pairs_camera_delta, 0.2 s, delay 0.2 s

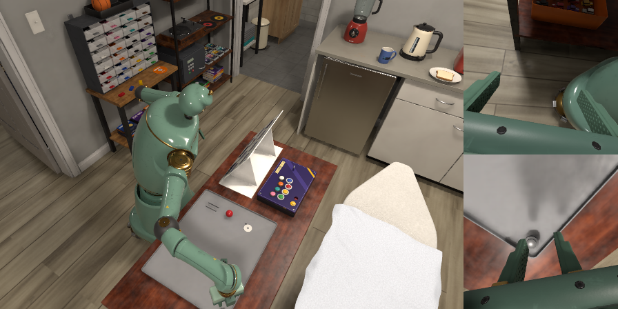R -21 535 1085, -3 70 71, 93 -24 28, 37. L -232 -83 2011, 49 83 28, -61 55 -57, 110. Base. Camera 1930, 3 -71 -71

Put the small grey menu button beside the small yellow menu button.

R: position x=-14 y=+20 z=-10 rotation rx=-0.5 ry=-0.2 rz=+0.3 | L: position x=+0 y=+0 z=+0 | base forward=+0 left=+0 turn_left=+0.0
